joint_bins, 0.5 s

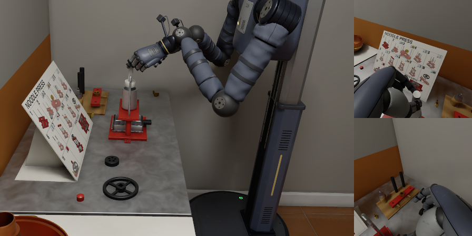R joints 3 23 -39 137 -28 -98 112, 446 -160 252, 60 30 -74, 45 -89 0, 50, tips 15 2 124, 15 91 126, 6 43 74, -9 40 65, -21 39 59. L joints 21 5 -47 117 -23 -91 102, 523 -6 276, 49 -47 -74, -70 -71 -1, 4, tips 17 -34 124, 17 -61 125, 6 -45 63, -10 -43 56, -22 -42 51. Torso joints 784. Base. Camera 525 1421 738, -12 -90 -42, -99 9 9

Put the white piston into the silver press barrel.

128 128 128 128 128 128 128 133 128 128 128 128 128 128 128 128 128 128 128 128 128 128 128 118 131 126 117 122 143 136 0 128 128 128 128 128 128 128 128 128 128 128 128 128 128 128 128 128 128 128
